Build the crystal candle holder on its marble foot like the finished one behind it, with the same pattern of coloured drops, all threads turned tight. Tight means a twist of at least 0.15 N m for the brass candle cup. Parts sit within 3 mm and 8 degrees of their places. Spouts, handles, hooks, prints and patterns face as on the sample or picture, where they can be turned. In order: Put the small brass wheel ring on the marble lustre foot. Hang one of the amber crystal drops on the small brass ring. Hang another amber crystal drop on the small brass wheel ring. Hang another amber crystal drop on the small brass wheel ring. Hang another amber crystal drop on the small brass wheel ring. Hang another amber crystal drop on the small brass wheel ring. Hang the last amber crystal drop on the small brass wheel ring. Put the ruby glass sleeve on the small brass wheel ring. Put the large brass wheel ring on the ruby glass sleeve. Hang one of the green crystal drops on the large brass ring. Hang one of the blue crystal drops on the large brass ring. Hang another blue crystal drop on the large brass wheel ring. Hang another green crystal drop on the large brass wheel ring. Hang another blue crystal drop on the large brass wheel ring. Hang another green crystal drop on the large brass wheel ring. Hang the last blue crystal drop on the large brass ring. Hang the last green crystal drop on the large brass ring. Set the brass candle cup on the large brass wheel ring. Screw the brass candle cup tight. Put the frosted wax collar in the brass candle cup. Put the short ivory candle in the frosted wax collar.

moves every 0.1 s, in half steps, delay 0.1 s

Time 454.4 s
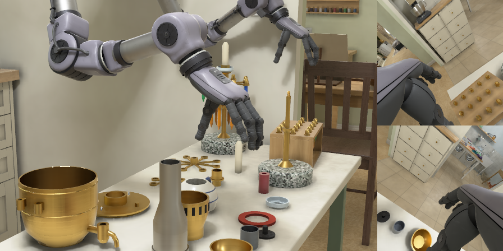C512 R518565522500600500590500455096t515488623i526605624m505606625r484606622l460602603e436533582 L584548711500600500411500545096t515512623i526395624m505394625r484394622l460398603e499538757

hold
R500490494
R499476486
R501464479
R502464480
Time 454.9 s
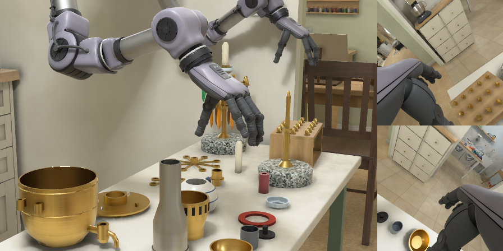C512 R518561520500600500590500455096t515488623i526605624m505606625r484606622l460602603e436532581 L584548711500600500411500545096t515512623i526395624m505394625r484394622l460398603e499538757

R499476486
R500490494
hold
hold
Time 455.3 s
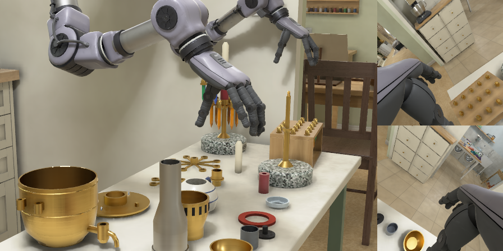C512 R518557517500600500590500455096t515488623i526605624m505606625r484606622l460602603e437530577 L584548711500600500411500545096t515512623i526395624m505394625r484394622l460398603e499538757

R500500500
B501497500
B502488499
B504476499
B505464498
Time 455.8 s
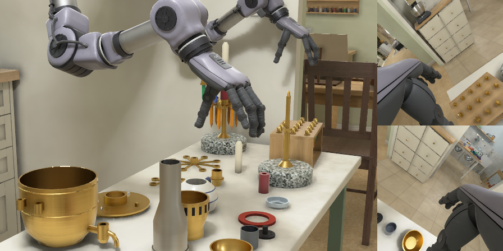C512 R518557515500600500589500455096t515488623i526605624m505606625r484606622l460602603e436530576 L583548708500600500411500545096t515512623i526395624m505394625r484394622l460398603e499538755

B507454497
B509445497
B510440497
B510436497
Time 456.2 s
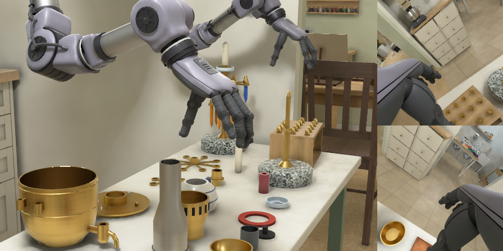C512 R510557494500600500589500455096t515488623i526605624m505606625r484606622l460602603e430530558 L577548687500600500411500546096t515512623i526395624m505394625r484394622l460398603e494538736

B510436496
B510436496
B509440497
B509445497
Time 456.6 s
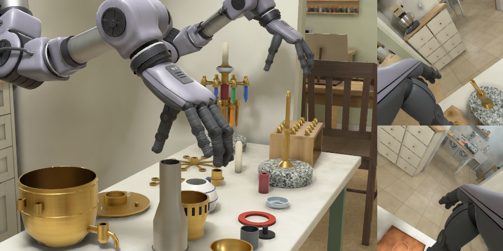C512 R498557463500600500589500454096t515488623i526605624m505606625r484606622l460602603e418530525 L567548655500600500412500547096t515512623i526395624m505394625r484394622l460398603e484538703

B508453497
B506460498
B504471499
B502484499
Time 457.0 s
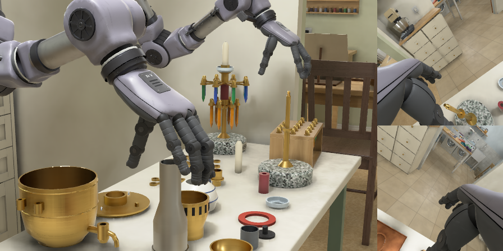C512 R491557446500600500588500453096t515488623i526605624m505606625r484606622l460602603e412530511 L562549638500600500412500547096t515512623i526395624m505394625r484394622l460398603e479538688

hold
hold
hold
hold
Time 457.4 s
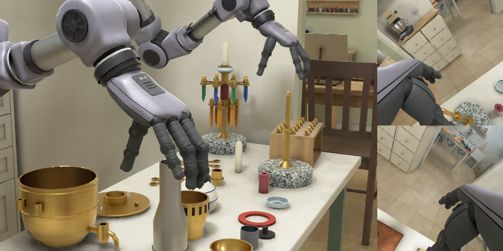C512 R491557445500600500588500453096t515488623i526605624m505606625r484606622l460602603e411530507 L562548636500600500412500547096t515512623i526395624m505394625r484394622l460398603e478538684

hold
hold
hold
Lm500504500
Lm500524497r501516501l501505502
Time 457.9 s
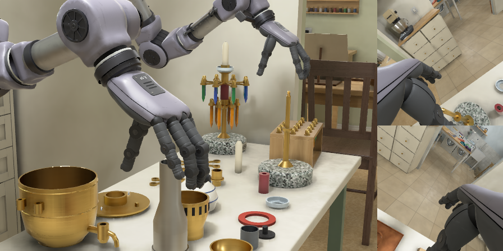C512 R491557445500600500588500453096t515488623i526605624m505606625r484606622l460602603e411530507 L562548636500600500412500547096t515512623i526395624m505394625r484394622l460398603e478538684

Lm500551480r504544492l506528506
Li500501500m500555456r505562465l512557490
Lm500535456r503548448l511558461
Lm500513473r501522457l506533454
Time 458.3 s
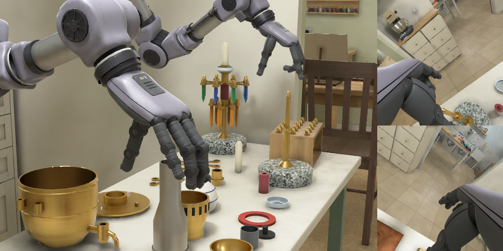C512 R491557444500600500588500453096t515488623i526605624m505606625r484606622l460602603e411530507 L561548636500600500412500547074t515512623i526396625m505451594r489450601l470443603e478538684

Li500499500l501507469
Lm500501495r500501493l499498488
Lt500499500i499504501r500499496l500500495
L490508507t500496501i499509501r500499497
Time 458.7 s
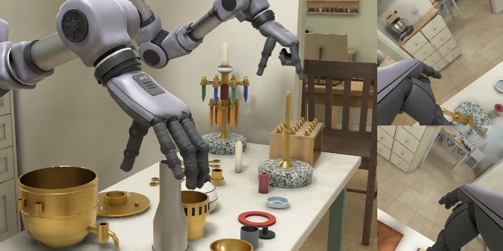C512 R491557444500600500588500453096t515488623i526605624m505606625r484606622l460602603e411530507 L561548636500600500412500547071t515512623i526395624m505457576r489461569l473462562e478538684

L478520521500498500500t500493501i499512501
L460540537500492500500t500491501i499511500
L448552547500486500500t500489501i499510500
L438560555500484500500t500489500i499510500
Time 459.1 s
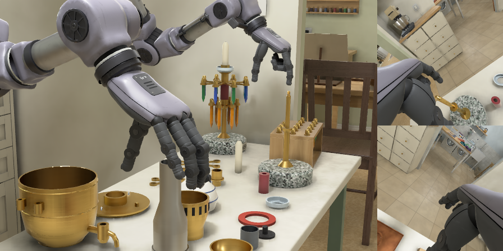C512 R491557444500600500588500453096t515488623i526605624m505606625r484606622l460602603e411530507 L554556643500600500409500542053t515502624i524411626m505457574r489460566l473462560e469536696

L436562558500482500500t500489500i499511500
L433566561500482500500t500489500i499511500
L434564559500482500500t500489500i500506500
L434564559500482500500t500490500i500505500
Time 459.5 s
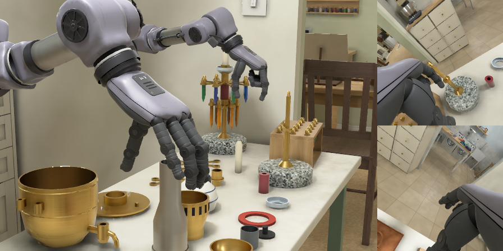C512 R491557444500600500588500453096t515488623i526605624m505606625r484606622l460602603e411530507 L542568654500600500405500532036t515490625i523422626m505457574r489460566l473462560e456530710

L436562558500484500500t500500499i500503500
L434564559500484500500t500492499i499514498m500500498r500500498l500500498
L433566561500482500500t500501500i500502500m500500499r500500499l500500501
L433564558500482500500t500497500m500500501r500500501l500500501
